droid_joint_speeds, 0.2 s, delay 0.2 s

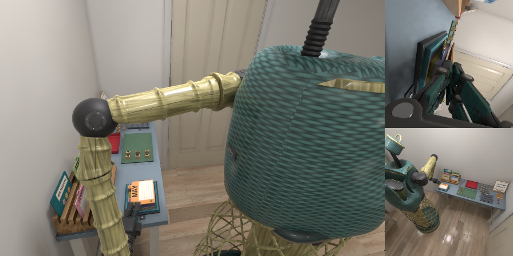R joints 88 -12 19 93 -68 -102 -80, 506 -177 851, -16 -98 -7, 1 -7 100, 3. Torso joints 825. Base. Camera 441 429 1596, -23 -84 -50, -97 21 8

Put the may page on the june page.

[0.01, -0.01, 0.00, 0.00, 0.01, -0.02, -0.01, 0.84, -0.001, 0.000, 0.000, 0.00]
